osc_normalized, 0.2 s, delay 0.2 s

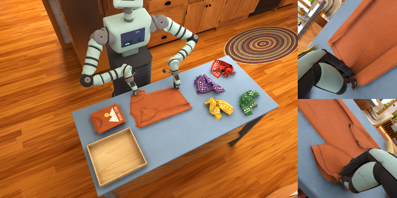R 346 -109 856, 1 0 -100, 100 8 1, 0, tips 11 37 102, 18 44 104, 3 45 104. L 431 207 854, 1 0 -100, -100 0 -1, 0, tips 14 -34 103, 18 -45 106, 4 -43 104. Base. Camera 1193 -445 2098, -50 27 -82, 44 90 3

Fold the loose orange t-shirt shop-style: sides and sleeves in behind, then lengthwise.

[0.059, -0.003, 0.061, 0.004, 0.074, -0.015, 1.00, 0.000, 0.000, 0.000, 0.001, -0.007, -0.003, 0.001, -0.007, 0.001, 0.013, 0.000, 0.026, -0.012, 0.078, 0.001, 1.00, 0.000, 0.000, 0.000, 0.000, 0.000, 0.000, 0.000, 0.000, 0.000, 0.000, 0.000, 0.000]
